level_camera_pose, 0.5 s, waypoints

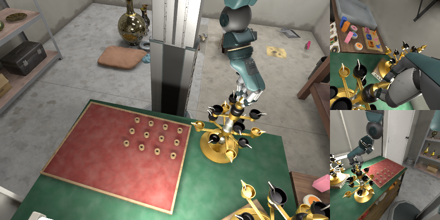R 250 416 388, 0 100 -1, 44 -1 -90, 2, tips 18 35 123, 16 59 125, 7 45 63. Base. Camera 700, 3 77 64, 100 -3 0
R563604347500600499544499410002t500500500i500500500m500500500 B500500500

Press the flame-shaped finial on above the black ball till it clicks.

R563603347500600500544500410003t500498500i499502500
